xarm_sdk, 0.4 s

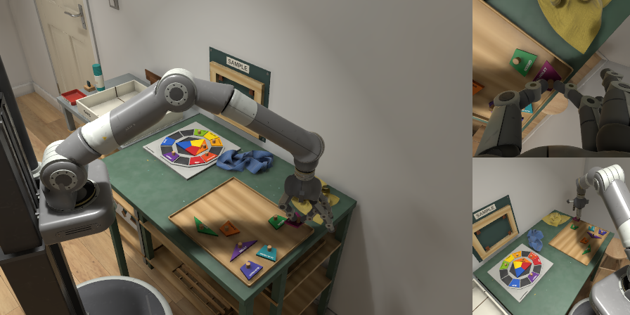R 721 -198 77, 2 -1 -100, 84 -54 2, 9, tips 0 -18 175, 30 99 175, 0 14 177, -30 104 172. Camera 187 -997 1009, 29 75 -60, 94 -35 2
arm.set_servo_cartesian([721.1, -198.0, 76.7, 178.8, -0.2, 57.4])
arm.set_gripper_position(48)
arm.move_thumb(0.0, -18.1, 174.6)
arm.move_index(30.3, 99.0, 174.6)
arm.move_middle(0.0, 13.7, 176.9)
arm.move_ring(-30.3, 103.9, 172.1)

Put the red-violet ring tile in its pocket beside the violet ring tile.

arm.set_servo_cartesian([689.8, -159.9, 165.1, 178.9, -0.1, 71.8])
arm.set_gripper_position(0)
arm.move_thumb(0.0, -9.5, 171.4)
arm.move_index(30.3, 95.1, 176.0)
arm.move_middle(0.0, 0.5, 171.4)
arm.move_ring(-30.3, 96.1, 175.7)
